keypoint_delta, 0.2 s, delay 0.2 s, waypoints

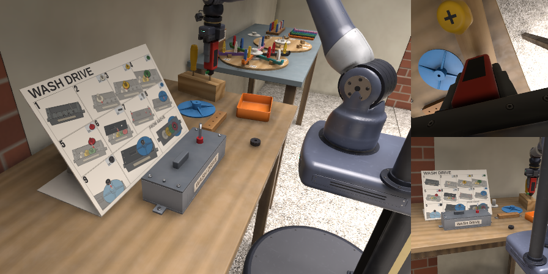R 35 331 1161, 0 100 0, 57 0 82, 42. Base. Camera 493, 2 51 86, 100 -4 0

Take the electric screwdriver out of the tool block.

R501485500503500508492500492 B500499500
